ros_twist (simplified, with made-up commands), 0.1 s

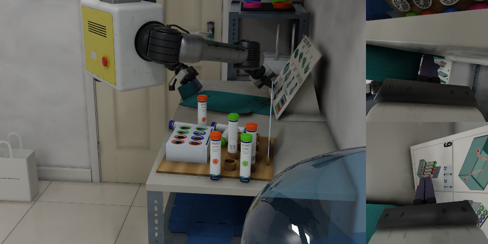R 743 56 918, 76 7 -64, 62 -36 69, 0. L 505 284 886, 34 -71 -62, 90 43 0, 0. Base. Camera -742 -1607 1528, 49 80 -34, 85 -53 0

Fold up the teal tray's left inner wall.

right_twist: {linear: {x: 0.028, y: -0.033, z: -0.005}, angular: {x: 0.00, y: 0.00, z: 0.00}}
right_gripper: {position: 0.005}
left_twist: {linear: {x: -0.001, y: 0.004, z: -0.001}, angular: {x: 0.00, y: 0.00, z: 0.00}}
left_gripper: {position: 0.000}
cmd_vel: {linear: {x: 0.000, y: 0.000}, angular: {z: 0.00}}
